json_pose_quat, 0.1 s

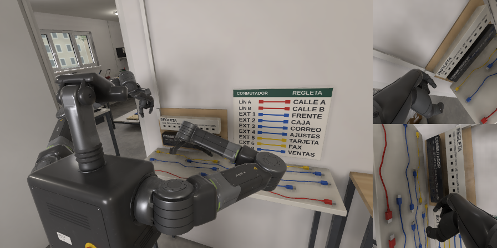R 492 -160 1002, 34 -50 -80, 84 55 1, 25, tips 15 18 124, 16 74 125, 6 44 74, -10 40 66, -21 39 60. L 532 186 1166, 7 26 -96, -99 16 -3, 26, tips 15 -18 124, 16 -74 125, 6 -44 74, -10 -40 67, -21 -39 59. Base. Camera -257 -414 1456, 84 40 -36, 39 -92 -10
{"right": {"position": [0.492, -0.160, 1.002], "rotation": [0.283, 0.451, 0.834, -0.148], "gripper": 0.025, "thumb": [0.015, 0.018, 0.124], "index": [0.016, 0.074, 0.125], "middle": [0.006, 0.044, 0.074], "ring": [-0.010, 0.040, 0.066], "little": [-0.021, 0.039, 0.060]}, "left": {"position": [0.532, 0.186, 1.166], "rotation": [0.112, -0.646, 0.752, 0.074], "gripper": 0.026, "thumb": [0.015, -0.018, 0.124], "index": [0.016, -0.074, 0.125], "middle": [0.006, -0.044, 0.074], "ring": [-0.010, -0.040, 0.067], "little": [-0.021, -0.039, 0.059]}, "base": [0.000, 0.000, 0.000]}

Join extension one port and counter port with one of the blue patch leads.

{"right": {"position": [0.513, -0.158, 0.985], "rotation": [0.272, 0.487, 0.816, -0.152], "gripper": 0.017, "thumb": [0.015, 0.026, 0.124], "index": [0.016, 0.070, 0.125], "middle": [0.006, 0.044, 0.075], "little": [-0.021, 0.039, 0.059]}, "left": {"position": [0.539, 0.198, 1.094], "rotation": [0.158, -0.614, 0.766, 0.105], "gripper": 0.017, "thumb": [0.015, -0.026, 0.124], "index": [0.016, -0.070, 0.125], "middle": [0.006, -0.044, 0.075], "ring": [-0.010, -0.040, 0.066]}}
